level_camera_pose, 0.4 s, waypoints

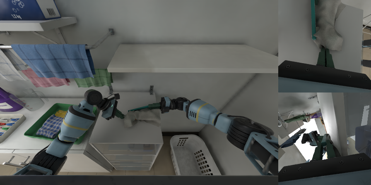R 74 488 384, -99 7 -7, 8 100 -5, 13. L -104 492 315, 57 82 0, 0 0 -100, 2. Base. Head 0 43. Camera 1397, 0 68 73, 100 0 0
R519622346401507493508600495013 L474623329557582500500500400002 B500500500 E500500

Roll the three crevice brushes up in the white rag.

R519622346401509494507598518000 L474621329557582500499501400000 E499500
